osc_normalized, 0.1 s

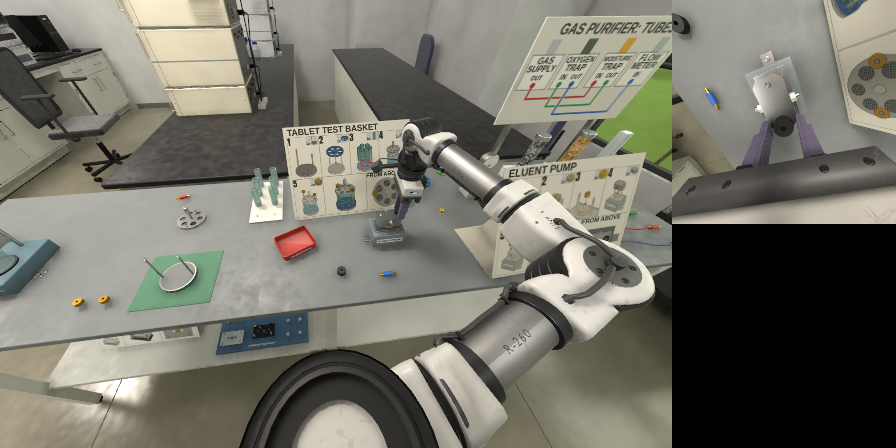R 742 -169 116, 0 0 -100, 100 4 0, 34. Base. Camera 251 3 558, 70 2 -72, 3 -100 0

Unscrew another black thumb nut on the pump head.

[0.000, 0.000, 0.000, -0.007, 0.001, -0.339, 0.39, 0.000, 0.000, 0.000]
